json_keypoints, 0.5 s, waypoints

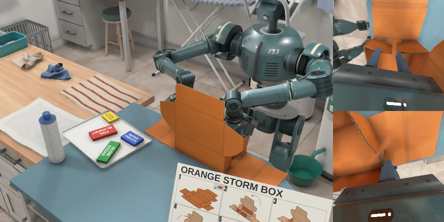R 442 -162 76, 0 1 -100, -4 -100 -1, 0. L 469 104 96, -12 3 -99, 97 -21 -12, 43. Base. Camera 1574 720 1086, -63 -55 -55, -64 77 -4
{"right": {"points": [442.3, -162.8, 196.4, 442.2, -152.1, 76.5, 441.3, -172.0, 76.3]}, "left": {"points": [482.9, 100.6, 214.8, 499.3, 97.0, 91.8, 437.9, 110.2, 99.5]}, "base": [0.0, 0.0, 0.000]}

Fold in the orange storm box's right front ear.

{"right": {"points": [427.9, -78.8, 195.6, 427.7, -68.0, 75.6, 427.0, -88.0, 75.5]}, "left": {"points": [483.9, 102.5, 196.2, 502.0, 98.8, 73.6, 441.2, 111.7, 80.2]}, "base": [0.1, 0.0, 0.000]}
